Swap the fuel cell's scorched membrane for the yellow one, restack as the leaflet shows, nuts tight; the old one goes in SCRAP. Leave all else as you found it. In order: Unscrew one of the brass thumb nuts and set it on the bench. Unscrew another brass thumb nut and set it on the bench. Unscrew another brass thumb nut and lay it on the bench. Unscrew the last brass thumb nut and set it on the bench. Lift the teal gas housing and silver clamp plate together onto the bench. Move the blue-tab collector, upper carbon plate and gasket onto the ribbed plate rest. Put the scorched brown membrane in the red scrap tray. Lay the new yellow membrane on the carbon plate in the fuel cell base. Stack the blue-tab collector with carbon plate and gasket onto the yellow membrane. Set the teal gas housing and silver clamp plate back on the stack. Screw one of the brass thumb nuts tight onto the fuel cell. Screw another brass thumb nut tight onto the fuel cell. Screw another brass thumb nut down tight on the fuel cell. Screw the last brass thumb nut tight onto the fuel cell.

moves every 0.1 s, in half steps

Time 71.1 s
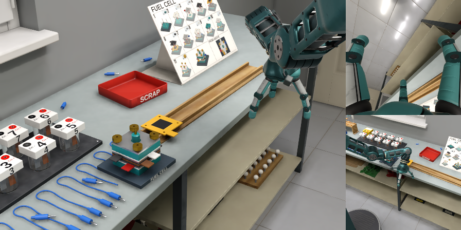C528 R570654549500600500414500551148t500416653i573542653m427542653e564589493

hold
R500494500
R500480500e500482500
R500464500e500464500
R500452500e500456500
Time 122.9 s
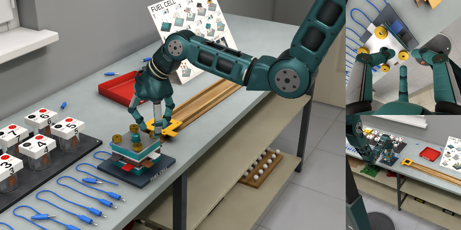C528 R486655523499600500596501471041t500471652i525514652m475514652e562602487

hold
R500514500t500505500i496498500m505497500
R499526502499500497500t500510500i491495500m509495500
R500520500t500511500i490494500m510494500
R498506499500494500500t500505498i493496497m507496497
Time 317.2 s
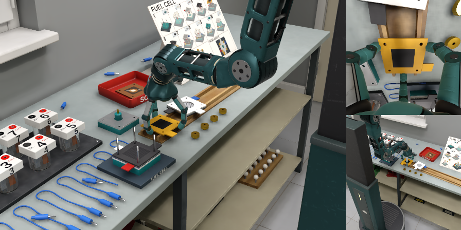C528 R490678568500600500535500406094t500441652i550529652m457525652e544606508

Ri483489499m509493499
Ri484488499m509493499
R500496500i484488499m509492499
R500478500i484488498m509492498
R500456500i484488498m509492498
R500432500i484488498m508492498
R499416497i484487499m508492499
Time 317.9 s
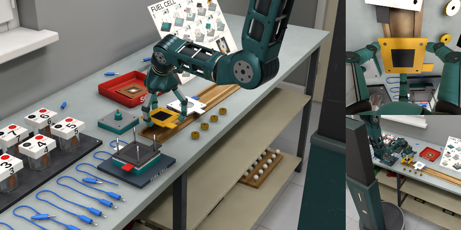C528 R490671568500600500535500406094t500441652i550529652m458524652e545606507

R495420485i485487499m508491499
R490434468i485487499m508491499
R481462443i485487499m508491499
R473484422i485486498m508491498
R469496410i485486499m507491499
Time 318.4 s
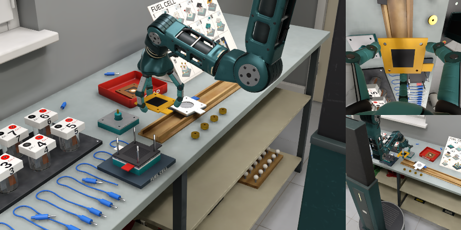C528 R486654556500600501535500406094t500441653i550529652m457525652e547607504

R469498406i485486499m507491499
R468500407499502502500t500514499i485486499m507491499
R468500407i486486499m507491499
R468502407i486486499m507490499
R470502413i486486499m507490499
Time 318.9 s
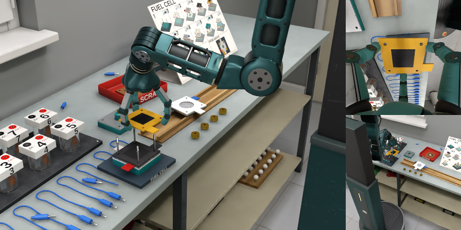C528 R478654533500600501535501406094t500441652i550529652m457525652e547607501

R478510437i486486499m507490499
R488520467i486486499m506490499
R494516487i486486499m506490499
R499504497i486485499m506490499
Ri486485499m506490499
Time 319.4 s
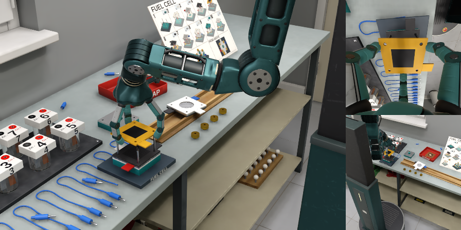C528 R474657521500600500535501406094t500441652i550529652m457525652e545607500

Ri487485499m506490499
Ri487485499m506490499
R502506501500494500500i487485499m506490499
R503512499500488500500i487485499m505490499
R503514499i487485499m505490499
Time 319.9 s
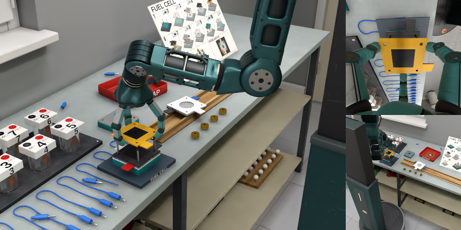C528 R474658521500600500539500408094t500441652i550529652m457525652e547607500

R502514501500496500500i487485499m505490499
R500516500i487485499m505490499
R500516500i487485499m505490499
R500510500i487485499m505490499
Ri487485499m505490499
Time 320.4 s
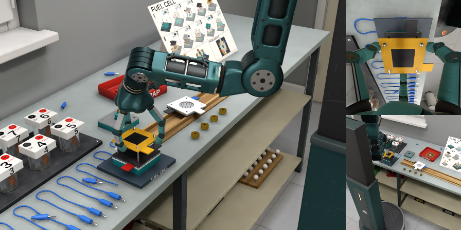C528 R474662521500600500540500408094t500441652i550529652m457525652e547607500

Ri487485499m505490499
Ri487485499m505490499
Ri487485499m505490499
R500502500i487485499m505490499
Ri487485499m505490499
R500504500i487485499m505490499
R500506500i487485499m505490499
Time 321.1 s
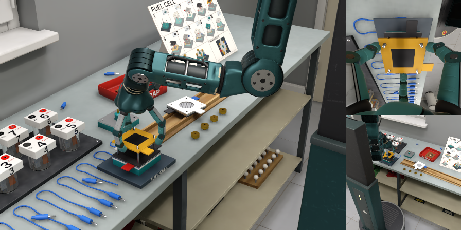C528 R474662521500600500540500408094t500441652i550529652m457525652e547607500

Ri487485499m505490499
Ri487485499m505490499
Ri487485499m505490499
Ri487485499m505490499
Ri487485499m505490499
R500502500i487485499m505490499
Ri487485499m505490499
Ri487485499m505490499
Ri487485499m505490499
R501502498i487485499m505490499
Ri487485499m505490499
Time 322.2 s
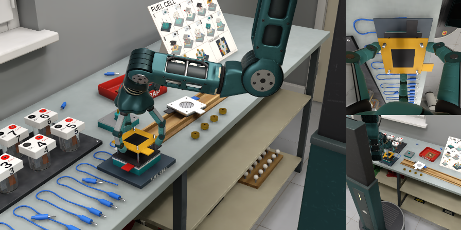C528 R474663521500600500540500408094t500441652i550529652m457525652e547607500

R502502501i487485499m505490499
Ri487485499m505490499
R502500501i487485499m505490499
R501500503i487485499m505489499
Ri487485499m505489499
R499500502i487485499m505489499
Ri487485499m505489499
Ri487485499m505489499
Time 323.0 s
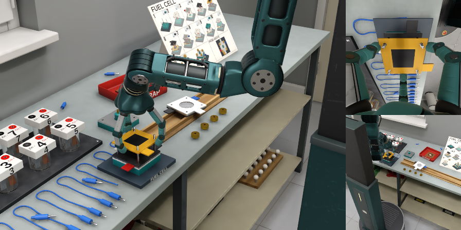C528 R474663521500600500540500408094t500441652i550529652m457525652e547607500

R498500499i487485499m505489499
Ri487485499m505489499
R500500500i487485499m505489499
R502500501i487485499m505489499
Ri487485499m505489499
Ri487485499m505489499
Ri487485499m505489499
Ri487485499m505489499
Ri487485499m505489499
